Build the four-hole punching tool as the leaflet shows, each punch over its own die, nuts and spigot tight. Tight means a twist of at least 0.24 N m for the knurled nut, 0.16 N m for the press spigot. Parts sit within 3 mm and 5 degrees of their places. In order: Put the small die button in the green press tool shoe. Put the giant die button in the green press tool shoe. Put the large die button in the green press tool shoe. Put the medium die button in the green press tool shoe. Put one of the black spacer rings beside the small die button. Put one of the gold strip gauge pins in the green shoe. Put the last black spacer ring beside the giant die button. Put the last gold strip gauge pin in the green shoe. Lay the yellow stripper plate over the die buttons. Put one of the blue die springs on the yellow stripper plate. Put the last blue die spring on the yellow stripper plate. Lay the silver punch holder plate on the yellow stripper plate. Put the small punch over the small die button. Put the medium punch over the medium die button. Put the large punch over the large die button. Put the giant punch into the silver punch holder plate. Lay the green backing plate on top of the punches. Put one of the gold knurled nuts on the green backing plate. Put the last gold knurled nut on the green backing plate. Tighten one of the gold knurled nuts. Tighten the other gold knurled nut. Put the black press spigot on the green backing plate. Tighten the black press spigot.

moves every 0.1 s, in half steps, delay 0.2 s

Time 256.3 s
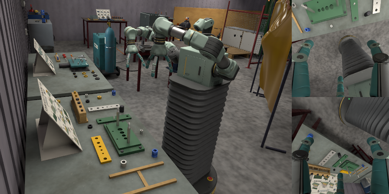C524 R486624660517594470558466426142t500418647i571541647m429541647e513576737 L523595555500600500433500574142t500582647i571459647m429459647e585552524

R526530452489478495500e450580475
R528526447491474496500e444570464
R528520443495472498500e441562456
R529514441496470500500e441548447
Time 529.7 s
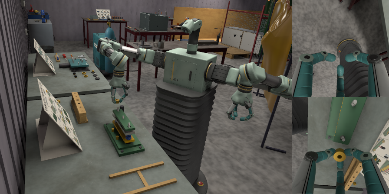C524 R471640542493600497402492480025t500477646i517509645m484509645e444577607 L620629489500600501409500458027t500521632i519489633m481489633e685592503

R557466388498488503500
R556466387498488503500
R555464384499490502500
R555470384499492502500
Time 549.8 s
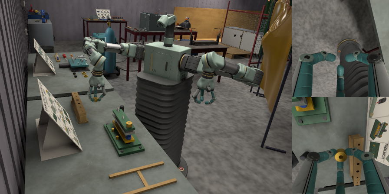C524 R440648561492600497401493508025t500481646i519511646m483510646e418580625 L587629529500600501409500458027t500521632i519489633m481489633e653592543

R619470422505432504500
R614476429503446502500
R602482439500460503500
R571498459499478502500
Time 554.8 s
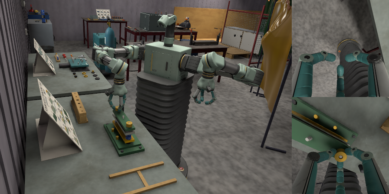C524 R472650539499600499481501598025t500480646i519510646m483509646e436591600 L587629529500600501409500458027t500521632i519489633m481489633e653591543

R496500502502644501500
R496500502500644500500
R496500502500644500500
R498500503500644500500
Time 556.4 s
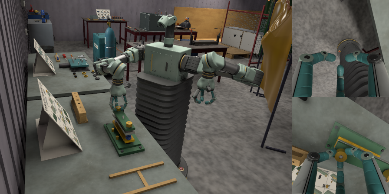C524 R471650539502600502534501406025t500480646i520510646m483510646e439609599 L587629529500600501409500458027t500521632i519489633m481489633e652592543

Lt500507507i506496506m494497506
Lt500524514i522487514m478487514
Lt500543515i537478515m463478515
Lt500547508i544475507m456475507
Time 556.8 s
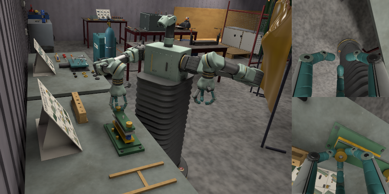C524 R471650539502600502534501406025t500480646i520510646m483509646e439609599 L587629529500600501409500458043t500530640i526485640m474485640e652592543

Lt500536501i530483501m470483501
Lt500520497i518490497m482490497
hold
hold
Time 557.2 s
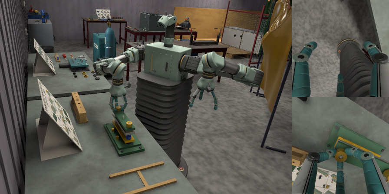C524 R471650539502600502534501406025t500480646i520510646m483509646e439609599 L587629529500600501409500458141t500579648i568461648m432461648e652592543

R500496503500500500500
hold
hold
R499498504
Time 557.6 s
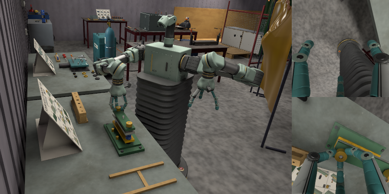C524 R471650539502600502534501406025t500480646i520510646m483509646e439609598 L587629529500600501409500458142t500582646i571459647m429459647e652592543

Rt499517492i480488489m517487490 Lt500497500i498501500m502501500
Rt500507497i491495496m507494496 L500498503t500488500i490506500m509505500
R499500504500496500500t500499500i501500500m499500500 Lt500488500i490506500m510506500
R498500503500468500500t500498500i502501500m499501500e496472499 L494490501t500490500i490506500m509505500
R498500503500434500500t500497500i503501500m498501500 L484482495t500493500i491505500m509505500
R498498503500400500500t500496500i503501500m497502500 L452482487500488500500t500494500i490506500m509505500
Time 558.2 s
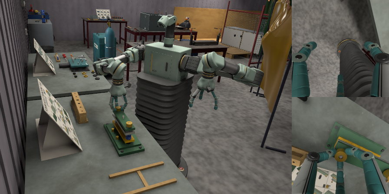C524 R471650539501600502536501407028t500479647i521511646m481510646e438608599 L587629529500600501409500458125t500571647i561465647m439465647e652592543

R500496503500378500500t500495500i504502500m495503500 L420490480500474500500t500495500i490506500m509505500
R500496503500366500500t500496500m496503500 L398500473500454500500t500494500i490506500m509505500
R500498503500364500500i500501500 L393508469500440500500t500493500i490506500m509505500
R500498503500362500500 L402510471500428500500t500492500i490506500m509506500
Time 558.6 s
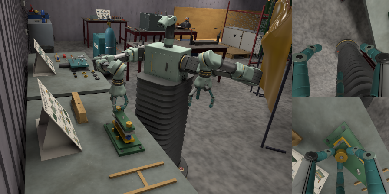C524 R471650539500600502583501445037t500474647i525513646m478512646e437601599 L578627526500600501414500449104t500563647i550471647m449470647e642587534

R502496504500362500500i499500500 L414512475499422502500t500492500i490506500m510506500
R502496504500362500500 L424508478499420502500t500492500i490506500m510506500
R502496504500364500500 L429506481499420502500t500492500i489506500m510506500
R502498504500364500500 L432504481500420500500t500491500i489506500m511506500
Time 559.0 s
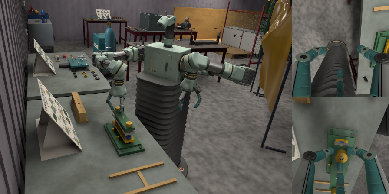C524 R471650539498600502597501526039t500473647i524514646m476514646e437594599 L561629520500600501444501417080t500553647i538478647m460477647e628586525

R499496504500362500500 L433506482500418500500t500489500i495503500m510506500
R499496504502362501500 L436506484500418500500t500488500i495503500m505503500
R499496504502362501500 L439508484498420499500t500488500m504502500
R499496504502362501500 L438506486498420499500t500498499i496502499m505502499e436508479
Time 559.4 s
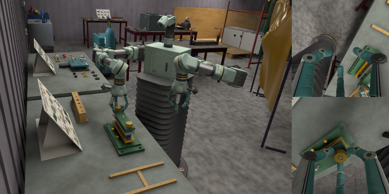C524 R471650539497600500544501590039t500473647i524514646m476514646e437589600 L549631516499600501490501400055t500541647i528484647m472484647e616587520

R502498504503362500500e502488501 L436504484498420499500t500496498i492504497m509505497e435508480
R500498503503364500500 L435502486499418502500t500498500i500500499m501501500e435510483
R500498503501364498500 L436502484499420502500t500494500i497502499m503502499
R500498503501362498500 L436502482500420500500t500492499i494504498m506503498
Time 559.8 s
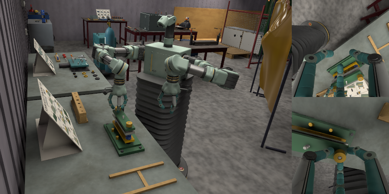C524 R472650539497600499462500592039t500473647i524514646m476514646e437585601 L538632513500600501539501408040t500534646i522487645m478487646e605588516

R500498503501362498500 L435500480500420500500t500498500i503498501m497498500
R499498504502362501500 L433500479500418500500
R499496504502362501500 L432502481500418500500t500502501
R501498506502362501500 L430506480498420499500
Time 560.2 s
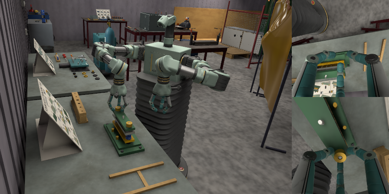C524 R472650539499600499406499533039t500473647i524514646m476514646e437582601 L526633509500600501578501438035t500528646i521488645m479488645e593591514

R500498503503364500500 L427508480498420499500
R500498503503372500500 L414512478498422499500
R499498502503384500500 L399514474499422502500
R500496503503418500500 L391520472499432502500
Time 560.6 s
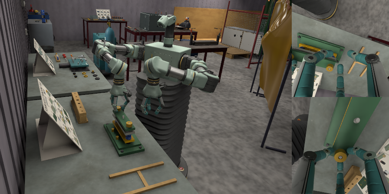C524 R472650539499600499413499451039t500473647i524514646m476514646e438579601 L513635505500600501599500483043t500529646i525485646m475485646e578593514

R499496504500456500500 L392526473499446502500e381508525
L417530480497466500500
R499498504 L453530489497484500500
L482522497
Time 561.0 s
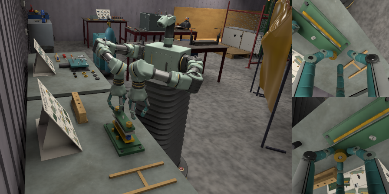C524 R472650539500600500443500418039t500473647i524514646m476514646e439577601 L494639499500600501597499523043t500529646i525485646m475485646e559595518

L497510500
hold
hold
hold
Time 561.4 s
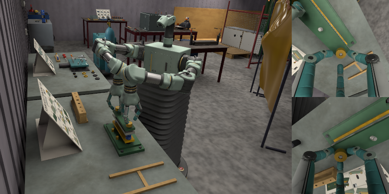C524 R472650539500600500444500417039t500473647i524514646m476514646e439577601 L490643498500600500596500527043t500529646i525485646m475485646e557596519

L502506504500494500500
L503514502500486500500
L503522502500476500500
L503524500500468500500
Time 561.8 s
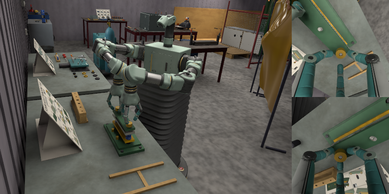C524 R471650539500600500444500417039t500473647i524514646m476514646e439577601 L490644498500600500596500529043t500529646i525485646m475485646e557598518

L503526502500468500500
L503522502500474500500
L503512502
hold
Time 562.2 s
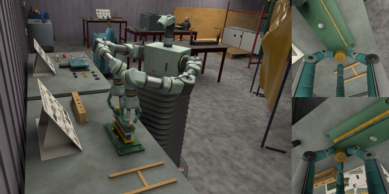C524 R472650539500600500444500417039t500473647i524514646m476514646e439577601 L491648498500600500589500546043t500529646i525485646m475485646e557602518

hold
hold
Rt500505500i496498500m504498500 Lt500495500i497502500m503502500
hold
Rt500505500i496498500 Lt500495500i497502500
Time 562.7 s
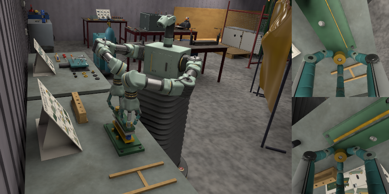C524 R472650539500600500444500417039t500473647i524514646m476514646e439577601 L491650498500600500587500549043t500529646i525485646m475485646e558602518

Rt500505500i496498500m504498500 Lt500495500i497502500m503502500
Rt500501500i496498500 Lt500496500i497502500
Ri501500500m504498501 Lt500495500i496502500m503502500
Rt500499499m504498500 Lt500501500i501500500m503502501
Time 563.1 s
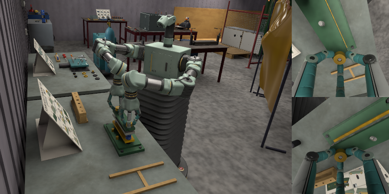C524 R472650540500600500444500417029t500478647i520512647m481511646e439577601 L491650498500600500587500549033t500522646i522487646m478488646e558602518

R500498503t500506498i494496497m505497498 Lt500501500m503502501
Rt500513495i485492493m511493493 Lm504502501
Rt500514494i483491492m513492492 Lm505503500
Rt500515493i482490491m515491491 Lt500499500i499500500m502501499
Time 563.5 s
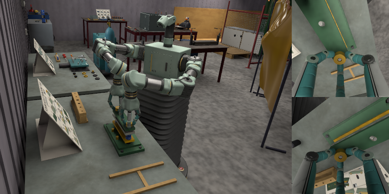C524 R472650540500600500444500417026t500479646i519511646m483510646e439577601 L491650498500600500587500549030t500523647i522487647m482490647e558602518

Rt500514494i483489492 Lt500493497i492505497m508505495
Ri484489492 Lt500490496i488507495m512507493
Lt500490496i488507495m513507493
Lt500489495i486508493m515508492
Lt500487494i484509492m517509490
hold
Lm517509491
hold
R503496502
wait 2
R502496504500550500500t500517492i481487489m519489488 L499496504500546500500t500487494i483510491m518510490
R502496504500598500500t500519491i479486487m521488487e498518496 L499496504500594500500t500485493i481511490m520511489
